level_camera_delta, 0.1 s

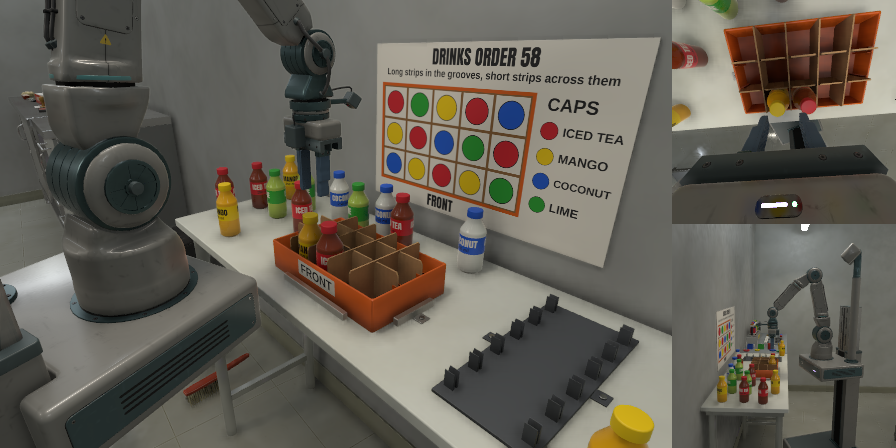R -46 239 738, 0 100 0, 62 0 -79, 43. Base. Camera 434, -1 39 92, 100 2 0

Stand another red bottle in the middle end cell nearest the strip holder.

R465496550500500500500 B500500500
